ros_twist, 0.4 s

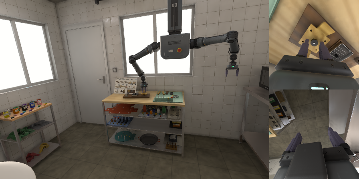R 100 -639 338, 0 0 -100, 0 -100 0, 94. L 178 461 86, 0 0 -100, -59 80 0, 37. Base. Camera -1780 -101 655, 91 33 -25, 33 -94 -7

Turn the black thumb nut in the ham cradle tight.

right_twist: {linear: {x: 0.000, y: 0.000, z: 0.000}, angular: {x: 0.00, y: 0.00, z: 0.00}}
right_gripper: {position: 0.094}
left_twist: {linear: {x: 0.001, y: 0.000, z: -0.028}, angular: {x: 0.00, y: 0.00, z: 0.00}}
left_gripper: {position: 0.037}
cmd_vel: {linear: {x: 0.000, y: 0.000}, angular: {z: 0.000}}
